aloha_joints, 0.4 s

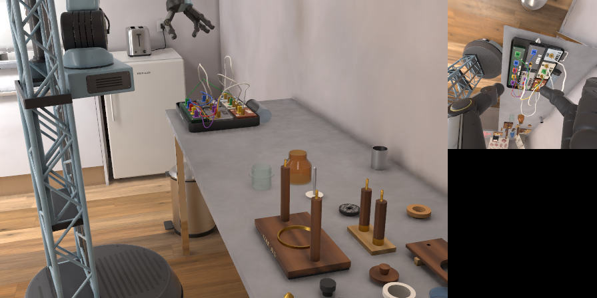R joints -74 43 -45 86 14 73 33, 573 438 354, 0 -32 -95, 100 -6 2, 71, tips 0 -49 175, 30 122 159, 0 45 177, -30 125 157. Torso joints 576. Base. Camera -250 -1659 599, 40 85 -33, 90 -44 -3
[-1.298, 0.746, -0.787, 1.508, 0.246, 1.275, 0.577, 0.46, 0.000, -0.049, 0.175, 0.030, 0.122, 0.159, 0.000, 0.045, 0.177, -0.030, 0.125, 0.157, 0.576, 0.000, 0.000, 0.000]

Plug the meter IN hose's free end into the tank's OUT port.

[-1.310, 0.698, -0.771, 1.544, 0.229, 1.269, 0.571, 0.45, 0.000, -0.047, 0.174, 0.030, 0.125, 0.157, 0.000, 0.045, 0.176, -0.030, 0.125, 0.157, 0.576, 0.000, 0.000, 0.000]
